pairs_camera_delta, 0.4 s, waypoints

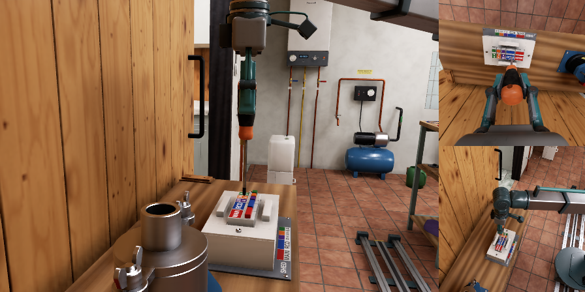R 46 -71 589, -1 98 22, -7 22 -97, 32. Camera 309, 2 -98 -21

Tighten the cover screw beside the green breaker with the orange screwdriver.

position x=+8 y=-9 z=+40 rotation rx=+0.5 ry=-60.6 rz=-13.2 grip=-31
